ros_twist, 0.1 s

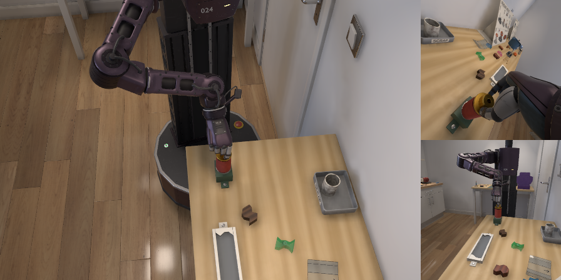R 473 -104 127, 0 1 -100, 100 -8 0, 17, tips 13 18 105, 12 57 105, 6 38 52, -9 36 47, -18 35 43. Base. Camera 1114 -356 1146, -55 18 -81, 33 94 -1

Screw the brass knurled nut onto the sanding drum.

twist: {linear: {x: -0.007, y: 0.002, z: -0.015}, angular: {x: -0.02, y: 0.09, z: -1.77}}
gripper: {position: 0.000}
thumb: {thumb_x: 0.010, thumb_y: 0.079, thumb_z: -0.020}
index: {index_x: 0.020, index_y: -0.074, index_z: -0.021}
middle: {middle_x: 0.000, middle_y: 0.000, middle_z: -0.010}
ring: {ring_x: 0.000, ring_y: 0.000, ring_z: -0.010}
little: {little_x: 0.000, little_y: 0.000, little_z: -0.010}
cmd_vel: {linear: {x: 0.000, y: 0.000}, angular: {z: 0.00}}
